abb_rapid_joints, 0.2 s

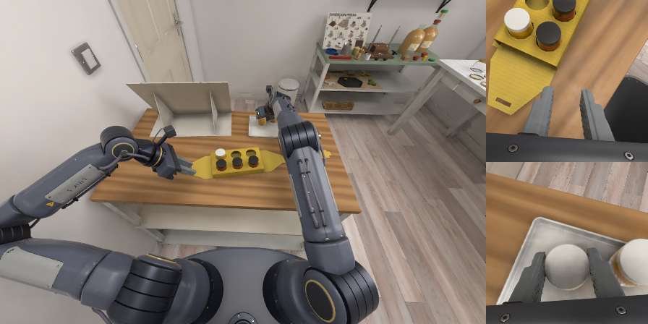R joints -18 72 -39 39 39 39 147, 805 -100 52, 61 21 -77, 33 -94 0, 42. L joints 75 57 110 119 123 -70 -14, 397 182 145, 27 -51 -82, -88 -47 0, 28. Torso joints 442. Base. Head 0 52. Camera 48 1 629, 61 0 -79, 0 -100 0
T_ROB_R: MoveAbsJ [-18.2,72.3,-39.3,39.3,38.7,38.9,147.2], vmax, fine, tool0;
T_ROB_R: g_MoveTo 42.3;
T_ROB_L: MoveAbsJ [74.6,57.0,109.7,119.3,122.9,-70.0,-13.8], vmax, fine, tool0;
T_ROB_L: g_MoveTo 27.6;
Set_torso [441.9];
Set_base [0.0,0.0,0.0];
Set_head [0.0,52.0];

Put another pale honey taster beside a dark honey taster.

T_ROB_R: MoveAbsJ [-18.2,72.3,-39.2,39.7,38.8,38.5,146.9], vmax, fine, tool0;
T_ROB_R: g_MoveTo 32.5;
Set_base [0.0,0.2,0.0];
